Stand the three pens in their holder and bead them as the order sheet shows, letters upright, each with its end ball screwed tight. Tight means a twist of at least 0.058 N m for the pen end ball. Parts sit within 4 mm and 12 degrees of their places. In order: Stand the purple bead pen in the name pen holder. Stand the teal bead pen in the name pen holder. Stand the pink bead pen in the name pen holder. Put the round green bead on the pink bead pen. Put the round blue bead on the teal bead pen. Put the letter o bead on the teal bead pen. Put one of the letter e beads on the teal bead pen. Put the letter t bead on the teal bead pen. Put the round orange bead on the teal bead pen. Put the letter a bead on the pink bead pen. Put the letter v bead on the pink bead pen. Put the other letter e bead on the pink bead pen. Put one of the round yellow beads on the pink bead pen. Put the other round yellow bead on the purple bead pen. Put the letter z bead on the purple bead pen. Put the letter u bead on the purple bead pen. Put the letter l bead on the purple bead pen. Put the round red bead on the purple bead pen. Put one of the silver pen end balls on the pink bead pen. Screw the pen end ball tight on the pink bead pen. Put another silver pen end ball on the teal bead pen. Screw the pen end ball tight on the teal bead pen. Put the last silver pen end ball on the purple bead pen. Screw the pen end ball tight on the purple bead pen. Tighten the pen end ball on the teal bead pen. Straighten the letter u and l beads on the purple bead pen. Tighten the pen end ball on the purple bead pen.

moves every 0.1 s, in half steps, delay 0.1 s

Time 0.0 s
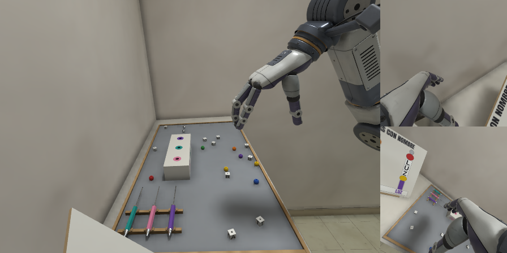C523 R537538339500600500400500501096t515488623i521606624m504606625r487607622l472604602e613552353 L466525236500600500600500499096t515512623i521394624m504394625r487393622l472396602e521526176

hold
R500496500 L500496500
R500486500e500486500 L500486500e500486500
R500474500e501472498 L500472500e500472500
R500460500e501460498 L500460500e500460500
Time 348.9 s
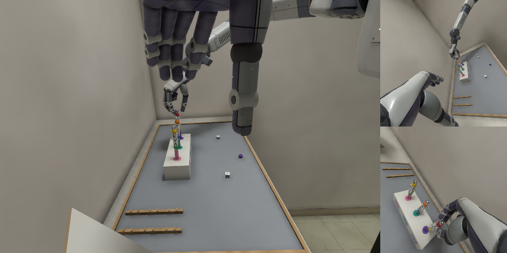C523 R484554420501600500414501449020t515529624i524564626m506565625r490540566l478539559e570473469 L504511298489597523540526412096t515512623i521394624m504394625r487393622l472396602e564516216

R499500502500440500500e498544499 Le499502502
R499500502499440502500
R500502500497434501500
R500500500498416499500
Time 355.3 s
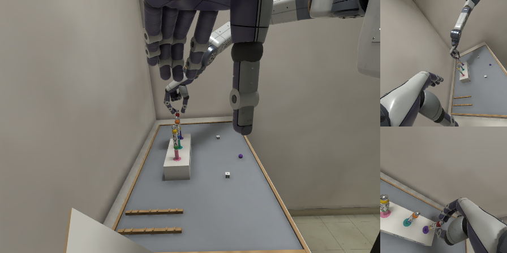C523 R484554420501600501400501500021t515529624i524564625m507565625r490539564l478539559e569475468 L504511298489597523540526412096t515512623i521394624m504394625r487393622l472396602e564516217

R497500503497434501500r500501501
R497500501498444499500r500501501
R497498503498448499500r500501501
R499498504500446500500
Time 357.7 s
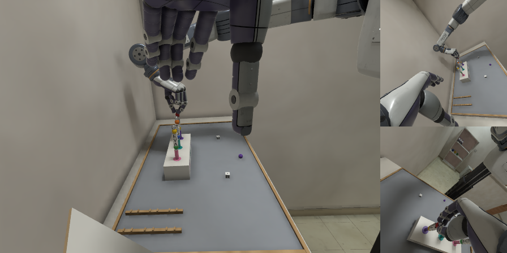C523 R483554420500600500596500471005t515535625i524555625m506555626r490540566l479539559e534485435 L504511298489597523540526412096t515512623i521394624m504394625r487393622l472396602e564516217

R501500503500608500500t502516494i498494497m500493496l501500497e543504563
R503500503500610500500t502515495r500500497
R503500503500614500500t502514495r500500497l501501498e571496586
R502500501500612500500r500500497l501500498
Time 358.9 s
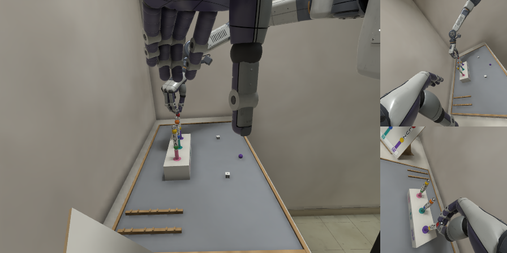C523 R484554421501600501421501439003t515537624i524556625m507555625r490541557l478541552e571477469 L504511298489597523540526412096t515512623i521394624m504394625r487393622l472396602e564516217

R501500498500556500500
R501500498498554499500m499493497r500501499l500501499e500484500
R499500497500554500500
R499500497500558500500
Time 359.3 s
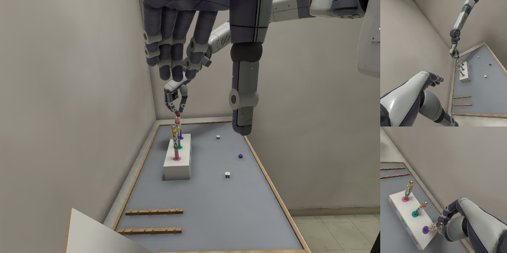C523 R484554420501600500403501475003t515537624i524556625m506555625r490542556l478542551e571474469 L504511298489597523540526412096t515512623i521394624m504394625r487393622l472396602e564516217

R498500499500570500500
R498498499500580500500e469506485
R498500499502590501500
R496500499502602501500
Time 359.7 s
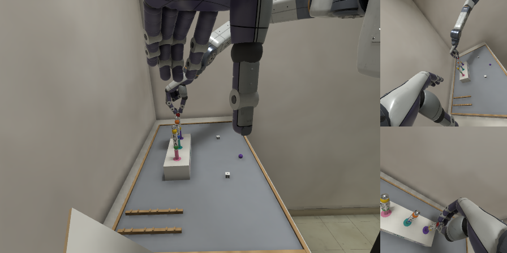C523 R484554420500600499405500531003t515537624i524556625m506555625r490542556l478542551e565476466 L504511298489597523540526412096t515512623i521394624m504394625r487393622l472396602e564516217

R497500497501610498500e419508449
R498500499501612498500
R498500499503612499500e420512432
R500500500501610496500
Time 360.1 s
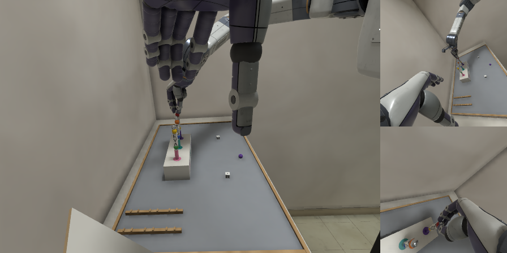C523 R483554420499600499459500591003t515537624i524556625m506555625r490542556l478542551e549478454 L504511298489597523540526412096t515512623i521394624m504394625r487393622l472396602e564516217

R500500500501612496500e441520436
R500500500501610498500
R501500498501584498500
R501500498499538497500
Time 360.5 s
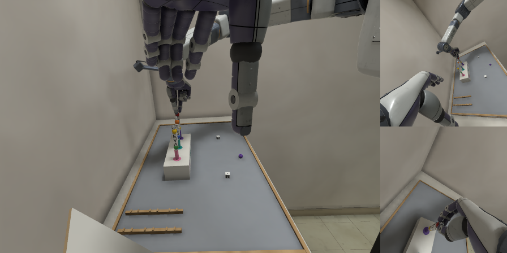C523 R483554420499600500531500595003t515537624i524556625m506555625r490542556l478542551e539483443 L504511298489597523540526412096t515512623i521394624m504394625r487393622l472396602e564516217

hold
hold
hold
hold
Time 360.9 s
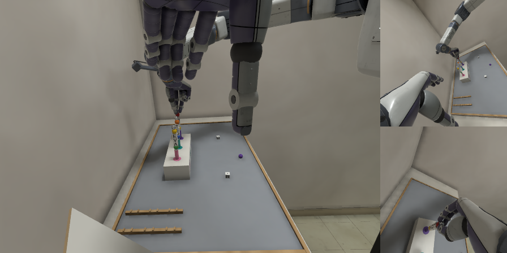C523 R483554420500600500535500594003t515537624i524556625m506555625r490542556l478542551e538483442 L504511298489597523540526412096t515512623i521394624m504394625r487393622l472396602e564516217

Rt501513495i499494498r500501500
R500500500500498500500t500506498i500497499m500497499
R500500500500486500500t500499500i500501500m500501500r500499500
R500500500500450500500t500498500i500502500m500502500r500499500e515484523
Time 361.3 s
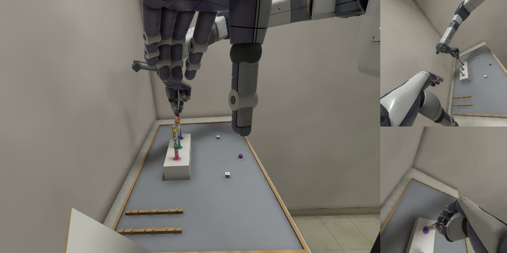C523 R483554420500600500531500595005t515536624i524556625m506555625r490542556l478542551e539483443 L504511298489597523540526412096t515512623i521394624m504394625r487393622l472396602e564516217

R502500501500412500500t500496500i500504500m500504500
R504500501500394500500t500493500i500507500m500509500r500499502l500499502e546470555
R502500501500392500500t500493500i499507500m500510500r500499503l501498503
R502500501499392502500t500497500i500504500m500505500r500499507l501498506
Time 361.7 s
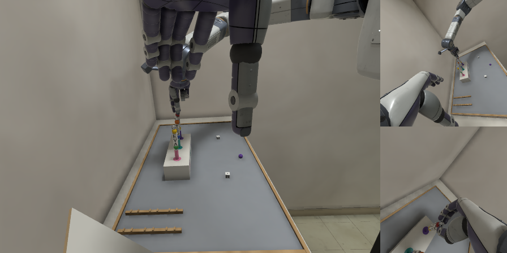C523 R483554420501600500460500592019t515530624i524563625m506563625r490541558l478541553e547478453 L504511298489597523540526412096t515512623i521394624m504394625r487393622l472396602e564516217

R502500501497390501500i500501500l500499504e578490565
R502500501498388499500r500500504
R502500501499392502500r500500502l500500502e576490549 Le500498500
R501500503499404502500r500500502
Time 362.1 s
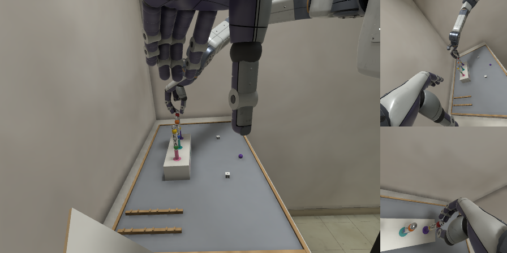C523 R484555420501600500406501534020t515529624i524565625m506565625r490540564l478540557e563475465 L504511298489597523540526412096t515512623i521394624m504394625r487393622l472396602e564516217

R501500503497412501500r500500502e547484524
R499500502497424501500l501500501
R497498503497436501500
R497500503498446499500l500500501
